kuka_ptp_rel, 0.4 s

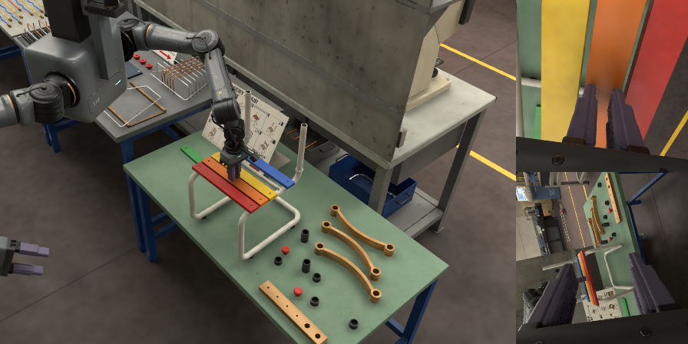R joints 79 125 -99 93 -25 59 -44, 283 -648 438, 75 50 -43, -29 -34 -90, 56. L joints 99 1 -118 66 -67 20 -47, 563 20 300, 0 0 -100, -41 -91 0, 16. Torso joints 473. Base. Camera 1133 -1313 1593, -25 71 -66, 93 36 3

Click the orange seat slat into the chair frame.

L: PTP_REL {A1 -1.03, A2 -0.30, A3 -0.42, A4 -0.74, A5 0.64, A6 -0.49, A7 -0.20}
